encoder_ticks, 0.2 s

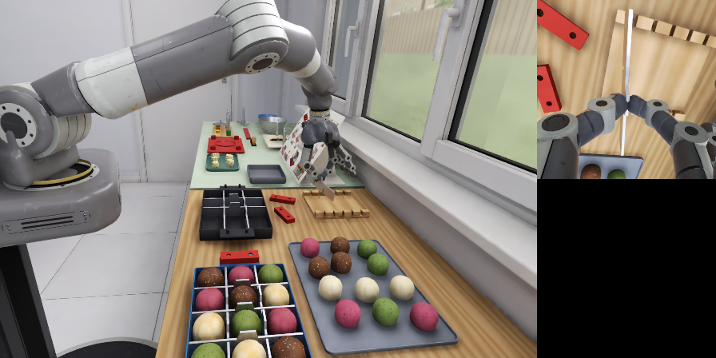R joints 27 65 66 81 -89 81 28, 730 106 119, 13 -1 -99, 99 -10 13, 0, tips 0 -11 175, 30 100 174, 0 9 177, -30 99 174. Torso joints 681. Base. Camera 182 -659 462, 40 84 -37, 91 -42 5
2357,2785,2804,2966,1037,2966,2371,0,0,-11,175,30,100,174,0,9,177,-30,99,174,681,0,0,2048

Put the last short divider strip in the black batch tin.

2407,2763,2823,3052,1050,2939,2315,0,0,16,160,30,97,175,0,-32,149,-30,94,176,681,0,0,2048
